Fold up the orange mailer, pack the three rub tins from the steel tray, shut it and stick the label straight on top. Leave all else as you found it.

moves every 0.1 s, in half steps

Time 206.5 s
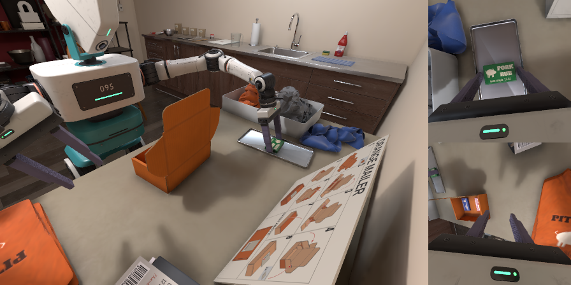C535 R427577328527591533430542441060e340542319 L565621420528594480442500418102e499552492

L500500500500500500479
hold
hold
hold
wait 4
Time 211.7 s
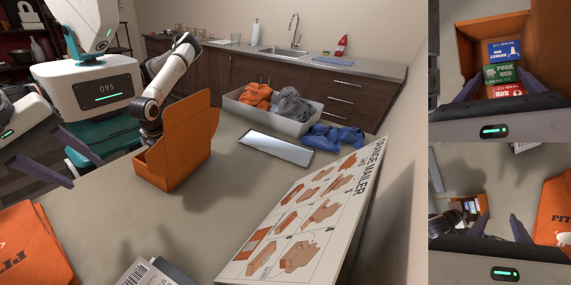C535 R427577328527591533430542441060e340542319 L463622390519594529583500445099e474531436

hold
hold
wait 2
R509488512501498498496 L500480500
R518474524502496497492 L500456500e491474511
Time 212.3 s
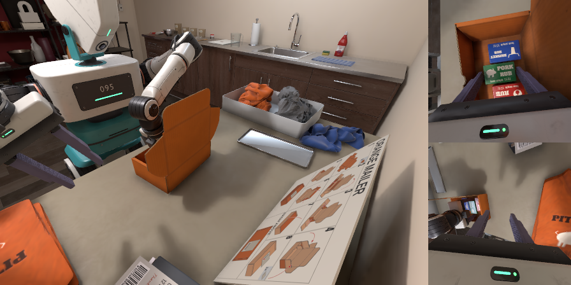C535 R428576329527590533431542441060e341541319 L463620390519594529583500445096e474530437

R523468529502496497500 L500428500
R521470528502496497488 L502408501500502500500
R522470526503496495500 L507410511497512501500
R522468526505496496496 L515424527496520502504
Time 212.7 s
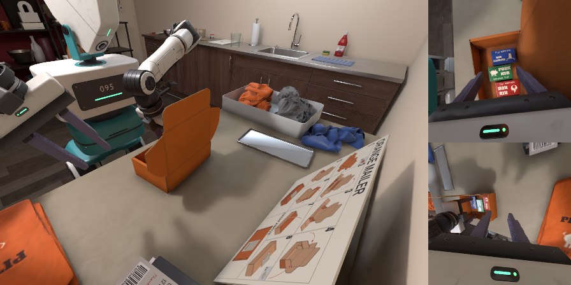C535 R433569335529589536434545440048e345539320 L463602391520594527581500441096e472522443

R523470529504496498500 L522448538497528505500
R523470529502496497496 L526470543496534507506
R523470529503496495500 L527480545493536508500
R522470526503496495496 L526480547494536506504e531494580
